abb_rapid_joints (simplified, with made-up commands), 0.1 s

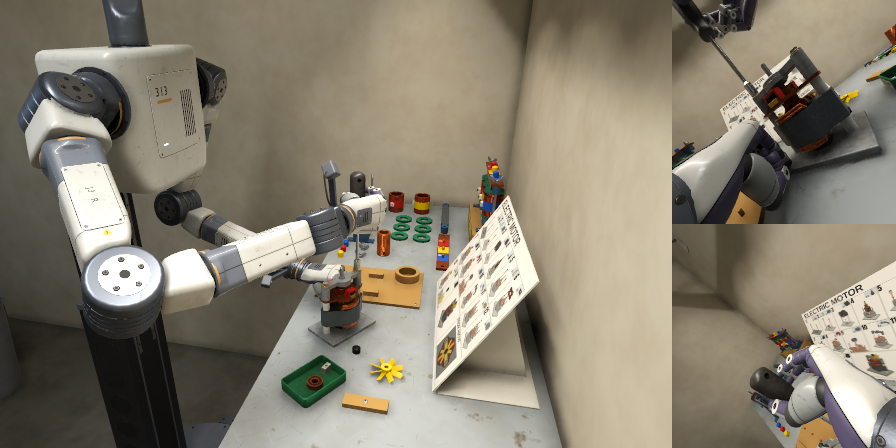R joints 45 36 -66 100 123 -20 21, 494 63 316, -37 92 -10, 93 36 -6, 25, tips 16 23 125, 26 63 126, 5 64 126, -10 43 56, -22 41 51. L joints -21 -4 -10 95 -12 1 4, 462 91 16, 63 -11 -77, -76 13 -64, 0, tips 21 -44 80, 17 -50 125, 6 -44 74, -10 -41 66, -22 -39 60. Torso joints 905. Base. Camera 668 -846 644, -22 89 -39, 97 24 -1
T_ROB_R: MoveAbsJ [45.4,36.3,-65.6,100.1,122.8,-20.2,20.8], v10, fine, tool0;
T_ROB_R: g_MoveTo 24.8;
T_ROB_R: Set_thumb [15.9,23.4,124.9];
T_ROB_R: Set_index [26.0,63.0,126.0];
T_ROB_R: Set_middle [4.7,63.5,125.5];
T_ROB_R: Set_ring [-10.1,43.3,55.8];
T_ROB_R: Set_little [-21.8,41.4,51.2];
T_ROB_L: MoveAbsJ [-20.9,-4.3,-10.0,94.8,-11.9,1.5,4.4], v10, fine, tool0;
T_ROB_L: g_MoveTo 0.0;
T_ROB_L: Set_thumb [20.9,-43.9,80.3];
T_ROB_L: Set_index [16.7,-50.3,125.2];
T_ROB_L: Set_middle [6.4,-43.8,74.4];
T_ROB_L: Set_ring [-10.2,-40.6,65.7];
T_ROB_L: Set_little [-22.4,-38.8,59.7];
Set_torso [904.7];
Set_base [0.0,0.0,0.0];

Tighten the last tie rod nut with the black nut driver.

T_ROB_R: MoveAbsJ [53.3,39.8,-79.2,105.3,116.9,-2.6,32.2], v600, fine, tool0;
T_ROB_R: g_MoveTo 10.0;
T_ROB_R: Set_thumb [19.5,69.6,102.9];
T_ROB_R: Set_index [20.6,40.4,117.1];
T_ROB_R: Set_middle [4.9,40.0,113.0];
T_ROB_R: Set_ring [-10.2,43.6,55.5];
T_ROB_R: Set_little [-21.4,41.4,51.2];
T_ROB_L: MoveAbsJ [-20.0,-4.2,-9.5,92.5,-11.9,1.3,4.4], v150, fine, tool0;
T_ROB_L: Set_thumb [21.0,-44.0,80.1];
T_ROB_L: Set_index [14.7,-47.3,123.7];
T_ROB_L: Set_middle [6.5,-43.8,74.3];
T_ROB_L: Set_ring [-10.2,-40.6,65.6];
T_ROB_L: Set_little [-22.4,-38.5,59.2];
